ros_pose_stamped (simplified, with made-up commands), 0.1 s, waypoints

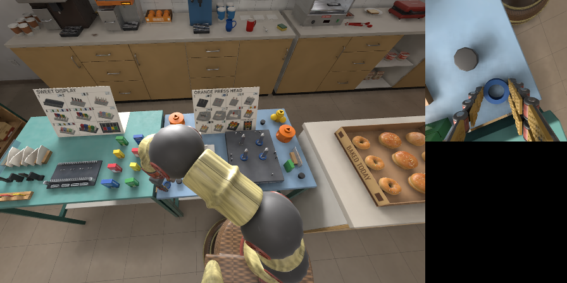R 319 479 21, 0 1 -100, -96 26 0, 43. Base. Camera 44 202 933, 54 3 -84, 6 -100 0
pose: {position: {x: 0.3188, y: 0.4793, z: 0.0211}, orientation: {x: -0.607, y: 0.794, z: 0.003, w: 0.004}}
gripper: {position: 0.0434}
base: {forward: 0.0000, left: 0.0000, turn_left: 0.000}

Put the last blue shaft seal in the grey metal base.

pose: {position: {x: 0.3223, y: 0.4758, z: 0.0439}, orientation: {x: -0.606, y: 0.795, z: 0.001, w: 0.001}}
gripper: {position: 0.0337}
